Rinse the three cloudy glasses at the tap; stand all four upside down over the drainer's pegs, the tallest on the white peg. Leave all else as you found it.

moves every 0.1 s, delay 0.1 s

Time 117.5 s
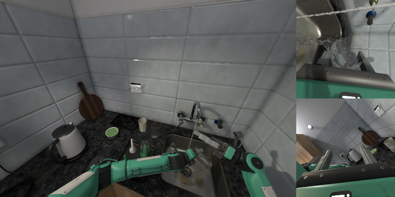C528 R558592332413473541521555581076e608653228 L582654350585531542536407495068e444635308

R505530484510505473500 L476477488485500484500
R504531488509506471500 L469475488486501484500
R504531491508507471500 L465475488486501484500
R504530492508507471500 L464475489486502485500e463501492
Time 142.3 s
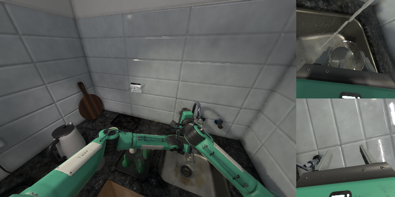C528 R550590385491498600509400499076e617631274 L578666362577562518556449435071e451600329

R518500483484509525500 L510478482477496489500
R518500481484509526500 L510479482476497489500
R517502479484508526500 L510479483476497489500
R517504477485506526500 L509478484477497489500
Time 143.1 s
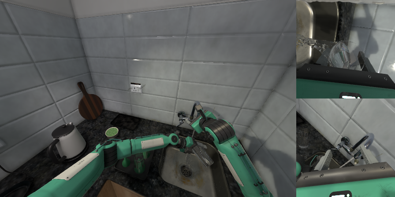C528 R567593368494541591577444530089e613637269 L587648349593536490536407494071e450615322

R519511462493499529500 L493458503481500491500e497504498
R519512461493499529500 L490457506481501491500e496503499
R519512462494499529500 L489456507481501491500e496501500
R518511463495498527500 L489457507482501491500e498501500
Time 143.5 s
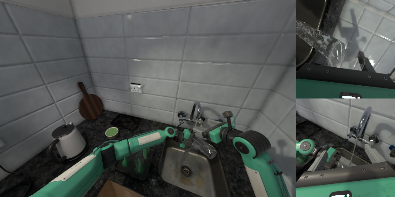C528 R576598352474545585593486535102e613645252 L585631351596519482523405522071e447617322

R516509468495498523500 L491463505485500493500e499500500
R512506475496499519500 L493471504488500494500e500500499
R507504483497500513500 L494480503492500496500
R504503490498500507500 L496488502495500498500
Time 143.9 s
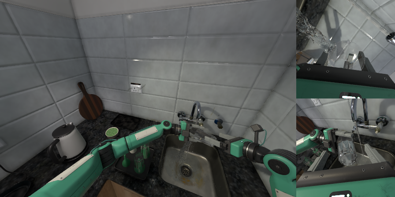C528 R583602340459540582591519537102e609652234 L582617354598506479514410541071e446617322

R501501495500500503500 L498494501497500499500
R499499498500500501500 L499497500499500499500
hold
hold
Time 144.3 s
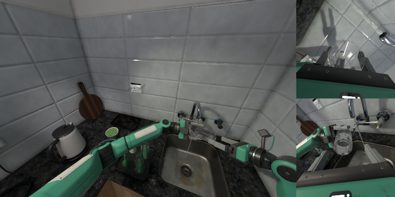C528 R585604336455537581588530536102e608653230 L581613355598502479512413547071e446617322

R499499499 L498499498
hold
hold
R498499500
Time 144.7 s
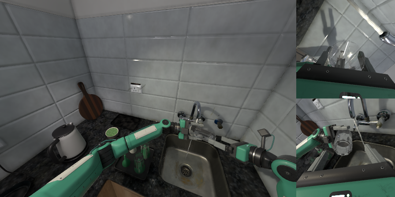C528 R585603336455538581588530536102e608653231 L581613355598501479511412547071e445617322

hold
L499498499
hold
hold
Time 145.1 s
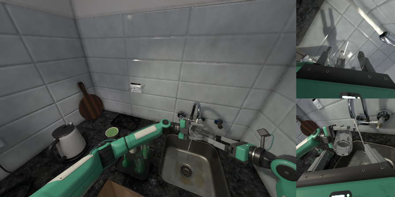C528 R585604336455538581588530536102e608653231 L581613355598501479511412547071e445617322

hold
hold
R497500502
R494502506e494503507
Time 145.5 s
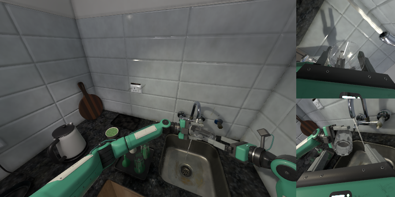C528 R585604336455538581588530536102e608653231 L581613355598501479511412547071e446617322

R491505512e491504511
R488508518501501500500
R487509520
R488508518500501499460
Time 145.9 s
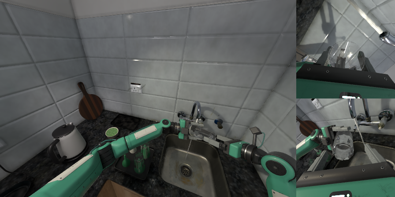C528 R583605340455537581588530536102e604654234 L581613355598501479511412547071e446617322

R491505512500501499460
R494502506500500500460
R497501502500500500475
hold
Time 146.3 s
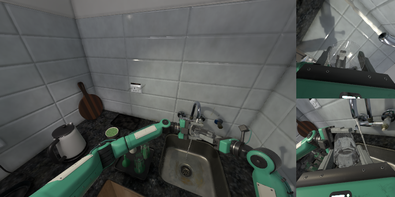C528 R578609347455537581589529535063e602655238 L580613355598502479511412547071e446617322

hold
R499500501
hold
hold
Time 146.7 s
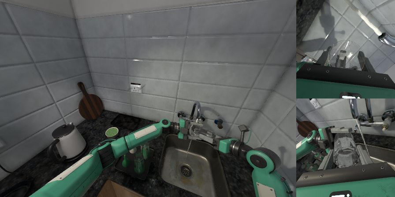C528 R578609347455537581589529536063e602655238 L580613356598502479511412547071e445617322

hold
hold
L500497495500501499539
hold
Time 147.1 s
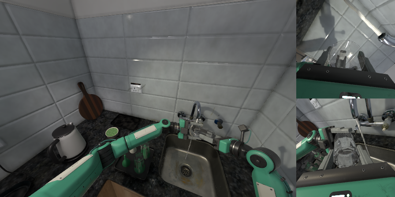C528 R578609347455537581589529536063e602655238 L580613356598502479511412547071e445617322

hold
hold
L498499499
L495499500
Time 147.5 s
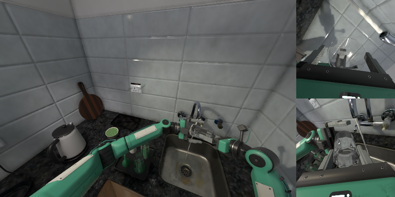C528 R578609348456538581589529535063e602655238 L581613355598501479511412547110e446617321

R500497497 L490499501
R501496493 L480499503
R503493487 L472499505501500502500
R506490479499499501500 L467501506505499505500
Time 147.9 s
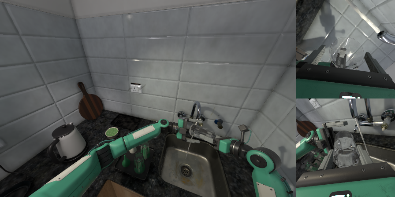C528 R579609347456538581589529535063e602654237 L576613356598501479511412547110e442618321

R505490471497497503500 L469505506509497508500
R497492465492494507500e509497490 L476511505514496513500e470471514
R486495462487490511500e508497495 L483514504518495518500
R475499462483487514500e507497499 L488515505521494521500
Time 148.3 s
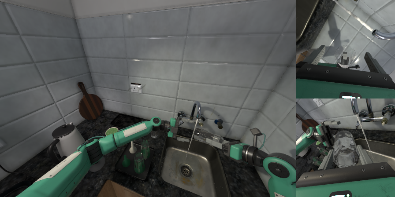C528 R580605336450540577586536537063e606653232 L565616358597516483521409536110e429611325

R469501463481485516500e504498501 L490516505522494522500
R469502465481485515500e501499502 L490516506523495521500
R473501470483487513500 L490516507524496520500e511429515
R479501477487490511500 L491516509525498520500
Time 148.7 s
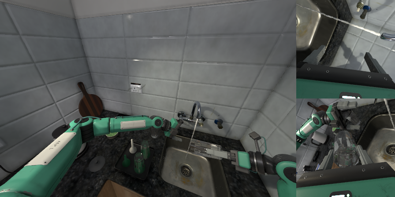C528 R569606320428544553567562540063e608653231 L560623361588548502547413510110e424582334

R486500484491493508500 L493516512526500519500
R492499491495496504500 L495516515526502518500
R496499496 L496516517526504517460
L497515520527506516460
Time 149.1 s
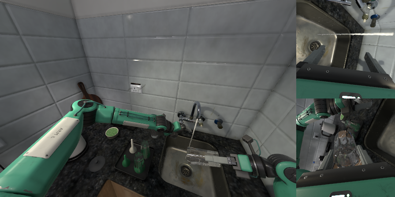C528 R563607313418542538555575536063e608653231 L557631367572565525570431480110e431564337

L499515521528507515460e521500501
L500515521528507514460
L501513520527505513460
L502513521528502512461
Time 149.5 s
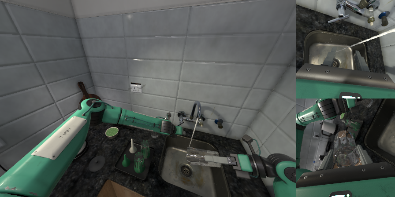C528 R563606313418542538555575536063e608653231 L557637376560566545578463450039e439564338

R498498499 L503514520528499510500e521527497
R498498499500500501500 L505513519529496507500e524532495
L507512517529493504500e529535493
L508512515529490502500e532540489
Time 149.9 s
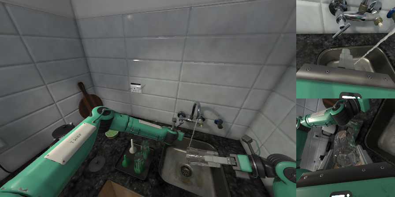C528 R563607313418542538555575536063e607653231 L559644386550551570581499442000e448575336

L508509514528489500500e534541485
L506507510524491499500e531535484
L504505507518493499500e528526486
L502504504512494499500
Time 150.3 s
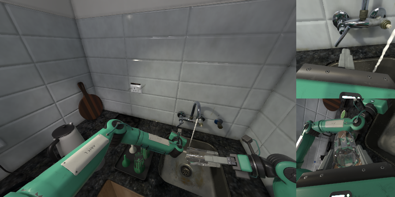C528 R563607313417542538555576536063e607653231 L562648392539519590588521458000e461590331

L501502502507496499500
hold
L498499499501500500500
hold
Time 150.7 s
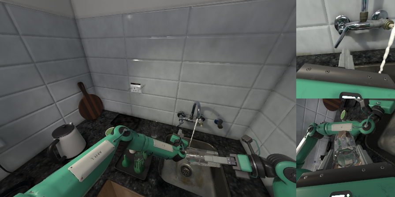C528 R563606313417542538555576536063e607653231 L564649394534508594590525465000e467595328

hold
L500499502
L502499506
L504500512
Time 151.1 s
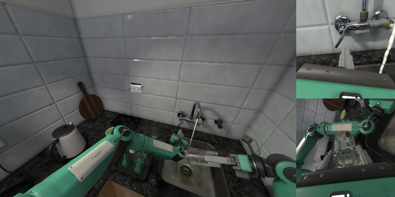C528 R563606313417542538555576536063e607653231 L564649394534507594590525465000e467595328

L505501518
L505501522e516503493
L504499523e518502494
L499497518500500499500
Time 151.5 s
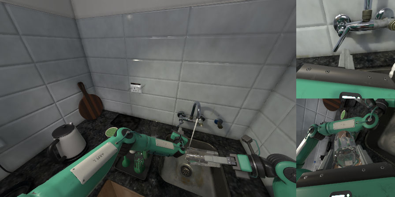C528 R563607313417542538555576536063e607653231 L566650402534507594590525465000e472597326

L494495511500500498500
L488493507499499497500
L486492505499499496500
L485490505499500494500
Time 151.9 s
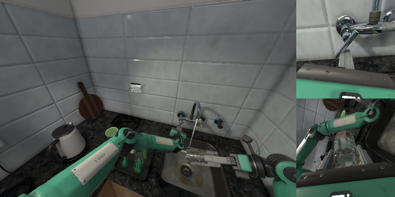C528 R563606313417542538555576536063e607653231 L564649408534507594591523466000e472596326

L485490505499500493500
L487489504499499493500
L488487503499499493500
L491486502499499493500e492494504
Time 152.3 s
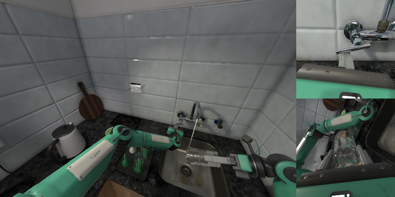C528 R563606313417542538555576536063e607653231 L559645410534505594593514466000e466595329

L492486501500499494500e494494503
L495487500500500495500e495495502
L495489500499500496500
L496491500500500497500
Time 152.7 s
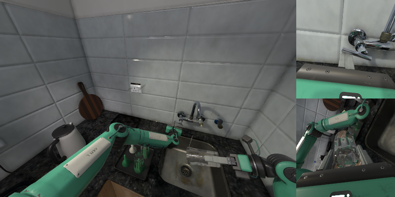C528 R563607313417542538555576536063e607653231 L557640410533503594594505467000e462592330

L497494499500500498500
hold
hold
L498496499
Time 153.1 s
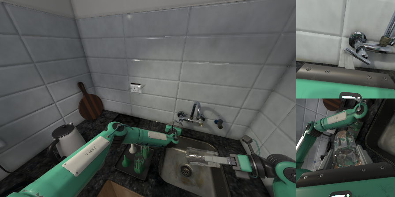C528 R563607313417542538555576536063e607653230 L556639410533503594594502467000e460592331

hold
hold
L499495499
L499494498
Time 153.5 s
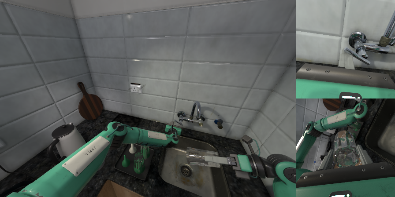C528 R563607313417542538555576536063e607653230 L556639410533503594594503467000e460591331

L500493498
L498498499
hold
hold
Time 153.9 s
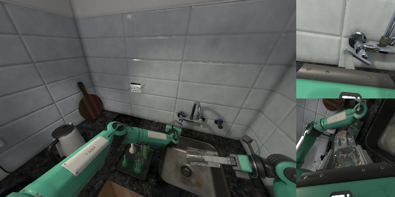C528 R563607313417542538555576536063e607653230 L556639410533503594594503466000e460591331

hold
hold
hold
L498497499
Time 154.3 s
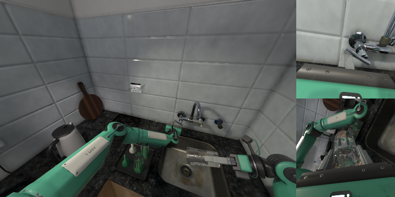C528 R563607313417542538555576536063e607653230 L556639411533503594594503467000e460592331

L499496499
L499495498
L500494498
L500493498
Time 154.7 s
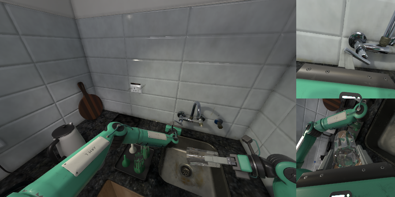C528 R563607313417542538555576536063e607653230 L556639411533503594594503467000e460592331

L498498498
hold
hold
hold
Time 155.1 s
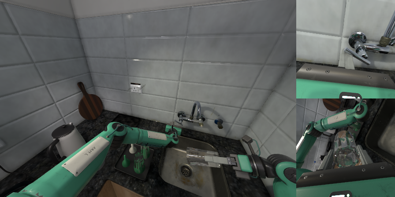C528 R563607313417542538555576536063e607653230 L556639410533503594594503467000e460592331

hold
hold
L499497499
L499496499
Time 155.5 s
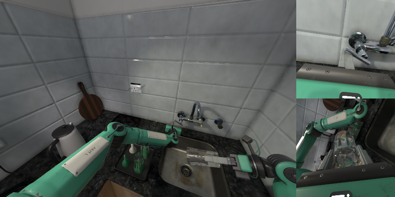C528 R563607313417542538555576536063e607653230 L556639410533503594594503467000e460592331

L499495498
L500494498
L500493498
L498498498
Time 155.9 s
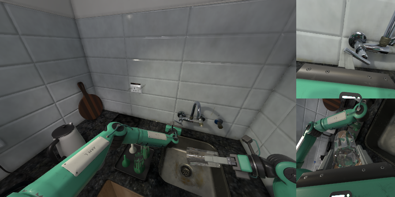C528 R563607313417542538555576536063e607653230 L556639410533504594594503467000e460592330

hold
hold
hold
hold
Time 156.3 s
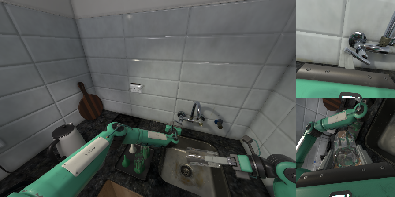C528 R563607313417542538555576536063e607653230 L556639410533503594594503467000e460592331

hold
R493496499499499499500 L498498499
R485493499497496498500 L496499497
R473489501495493495500 L493501491
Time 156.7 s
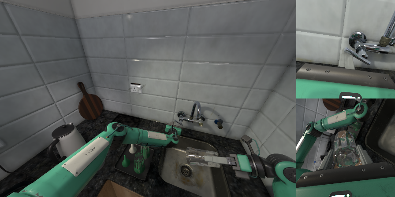C528 R562606313417543537555576536063e607653231 L556639411533503594594503467000e460592331

R462484502492490493500e522479549 L490501484
R453480503490488491500e524469564 L483496478497500502500
R449479504490487490500e519462573 L477486477494501504500
R447482505492488490500e506461573 L471472485489501507500e461463513
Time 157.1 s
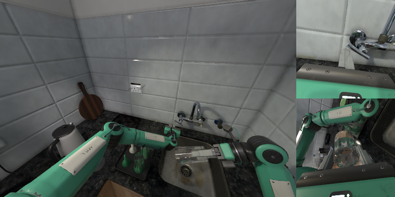C528 R550602314418552523557574535063e615644252 L553639406533504594594503467000e454591332

R447486506494488489500e496460569 L466461495485502510500e459448513
R446491508498489488500e486462565 L463453500483503512500e458437509
R446496509502490487500e481462559 L462452502482503512500e460434503
R446503512506491486500e475464553 L462450503483504511500e462433497
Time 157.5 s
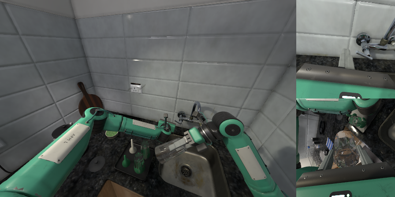C528 R525596317428569500564566540063e615627281 L539624401534528590592508463000e436571337

R447508514509492486500 L462448503484505510500e465435491
R447511515511492486500 L461449502485506508500e466440486
R447513516512491485500e460469538 L461448502487507506500e467443481
R450515517511489484500e464461536 L461448502488508505500
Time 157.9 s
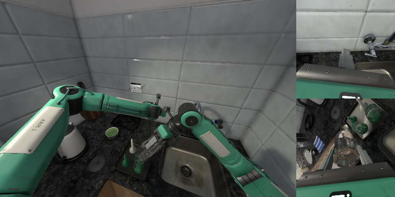C528 R502599323444583501570546555063e600614301 L523604403534553578588512454000e420543333

R454516518509487484500e459465531 L463450502489508505500
R457518520507485484500 L468455502491506504500
R460519520505483483500 L475464501493505503500
R464519520503481482500e454462519 L482475500495504502500
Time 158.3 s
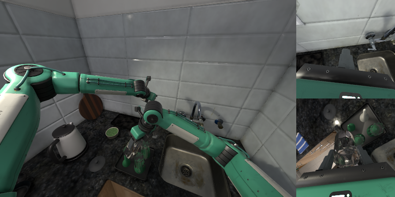C528 R483607331466594505566520573063e583599315 L507583404537567564581509443000e408524324

R468518520501481482500e454461515 L489485499496503501500
R474515518500483485500e455471509 L496492499
R479513513499486488500e461476505
R486508508500490492500e473479503
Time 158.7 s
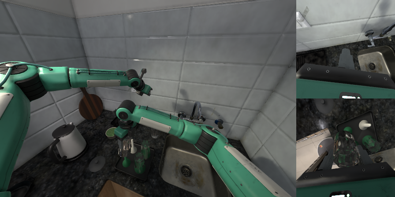C528 R469616339491600501547504588063e563585321 L502576404539571558579507439000e404523321

R492503505500494495500e482482502
R497500501
L501499498
hold
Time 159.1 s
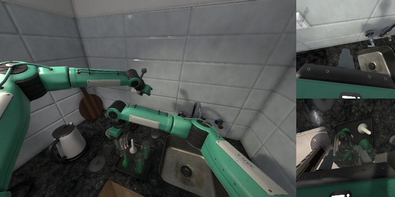C528 R465619342500600499538501592063e555578322 L502576404539571558579507439000e404523321

hold
hold
L501499498
R502498498 L503499498
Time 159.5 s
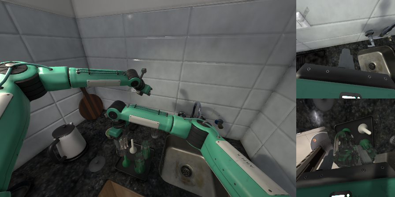C528 R464619342500600499538501592063e555578322 L502576404539571558579507439000e404523321

hold
hold
hold
L501499498
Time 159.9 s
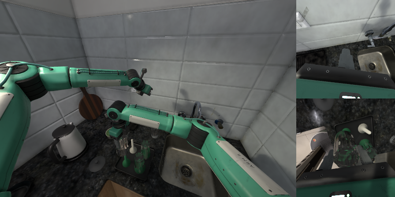C528 R465619342500600499538501592063e555578322 L502576404539571558579507439000e404523321

R501499499
R501502499
R501506499
R502515499
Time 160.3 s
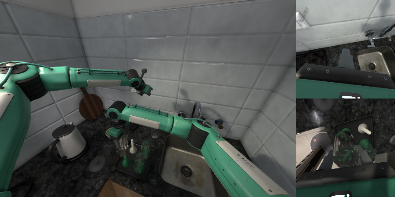C528 R465620342500600499538501592063e555579322 L502576404539571558579507439000e404523321

R502524499
R502533500
R502538500
R502541500
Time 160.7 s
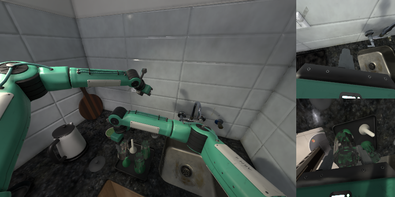C528 R465630343500600500538501592063e556584321 L502576404539571558579507439000e404523321

R502541500501500500500e499519495
R502536500e499515496
R502529499
R502520499
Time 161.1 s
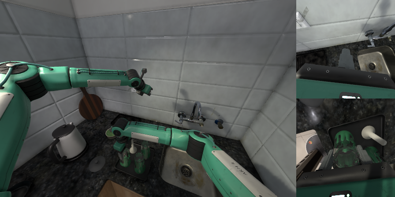C528 R465648343500600500538500592063e556593318 L502576404539571558579507439000e404523321

R501512499500500500500
R501507499
R501509499
hold
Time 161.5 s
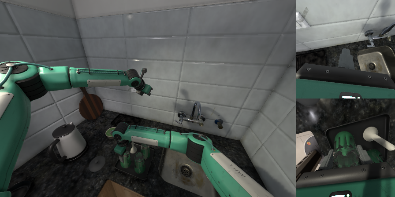C528 R465653344500600501538499592062e555595318 L502575405539571558579507439000e404523322

hold
hold
hold
R501499500500500500500
